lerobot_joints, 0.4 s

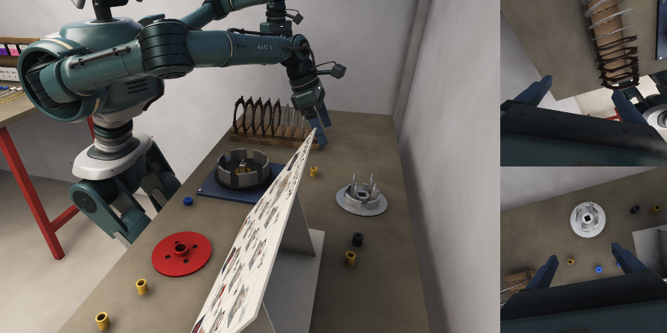R joints 107 7 -110 68 90 -68 63, 618 -18 182, 42 -1 -91, -1 -100 1, 98. L joints 139 70 -123 104 108 -99 -1, 402 378 262, 0 0 -100, -54 -84 0, 110. Torso joints 416. Base. Camera 658 -775 531, -26 81 -52, 96 28 -3
{"right_j1.pos": 106.9, "right_j2.pos": 7.4, "right_j3.pos": -110.3, "right_j4.pos": 68.1, "right_j5.pos": 90.3, "right_j6.pos": -67.9, "right_j7.pos": 62.5, "right_grip.pos": 89, "left_j1.pos": 138.6, "left_j2.pos": 69.7, "left_j3.pos": -123.2, "left_j4.pos": 103.9, "left_j5.pos": 108.2, "left_j6.pos": -99.1, "left_j7.pos": -1.5, "left_grip.pos": 100, "t1.pos": 415.6, "forward.pos": 0.0, "left.pos": 0.0, "turn_left.pos": 0.0}

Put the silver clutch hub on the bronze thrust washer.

{"right_j1.pos": 107.3, "right_j2.pos": 7.7, "right_j3.pos": -110.3, "right_j4.pos": 68.9, "right_j5.pos": 90.3, "right_j6.pos": -68.0, "right_j7.pos": 63.0, "right_grip.pos": 89, "left_j1.pos": 139.0, "left_j2.pos": 70.0, "left_j3.pos": -123.1, "left_j4.pos": 104.4, "left_j5.pos": 108.2, "left_j6.pos": -99.4, "left_j7.pos": -1.2, "left_grip.pos": 100, "t1.pos": 415.6, "forward.pos": 82.7, "left.pos": 22.9, "turn_left.pos": 0.0}
